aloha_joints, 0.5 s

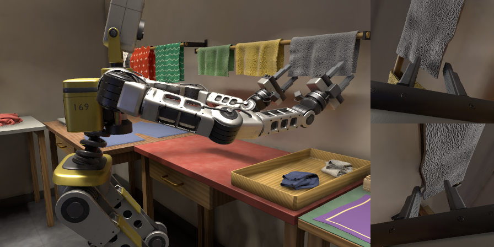R joints 70 14 -57 42 -110 -39 65, 761 -164 1111, 76 14 63, -64 3 77, 44. L joints 79 7 -91 63 -54 -72 17, 673 14 1106, 77 4 63, 62 18 -77, 44. Torso joints 318. Base. Camera 105 -1037 1130, 15 97 -18, 99 -16 -2
[1.373, 0.116, -1.585, 1.108, -0.949, -1.259, 0.294, 0.40, 1.215, 0.251, -0.999, 0.725, -1.927, -0.672, 1.136, 0.40, 0.318, 0.000, 0.000, 0.000]

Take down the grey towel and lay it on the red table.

[1.373, 0.116, -1.585, 1.108, -0.949, -1.259, 0.294, 0.30, 1.216, 0.252, -0.998, 0.727, -1.926, -0.670, 1.134, 0.30, 0.318, 0.000, 0.000, 0.000]
